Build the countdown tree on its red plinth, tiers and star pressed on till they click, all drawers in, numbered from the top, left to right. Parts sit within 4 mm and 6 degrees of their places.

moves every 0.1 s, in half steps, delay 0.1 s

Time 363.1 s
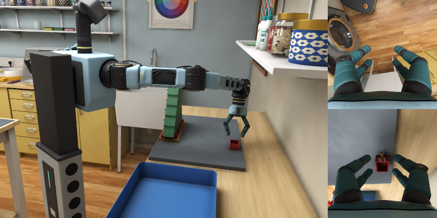C517 R586613531494598479596500473047t518468631i519532631m481532631r481468631e529544497 L383581652499600500409500542050t519533631i519467631m481467631r481533631e318551621

R497516501498502499500
R496532502
R497542501
R497542501
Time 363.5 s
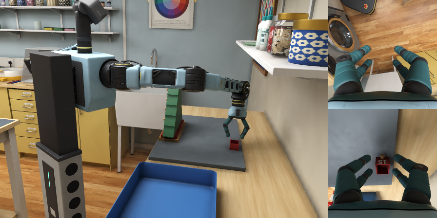C517 R586616531494597478596500473047t518468631i519532631m481532631r481468631e529545498 L383581652500600500409500542050t519533631i519467631m481467631r481533631e318551621

R498536499
R498522499500500500500
hold
hold
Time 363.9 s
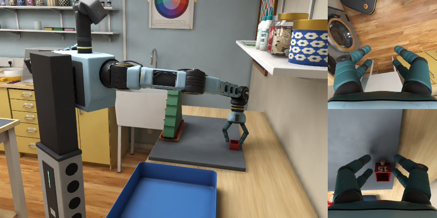C517 R586622531494597478596500472047t518468631i519532631m481532631r481468631e529548500 L383581652499600500409500542050t519533631i519467631m481467631r481533631e318551621

hold
R498498499
hold
Rm500488500r500512500
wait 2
Rm500489499r500510499
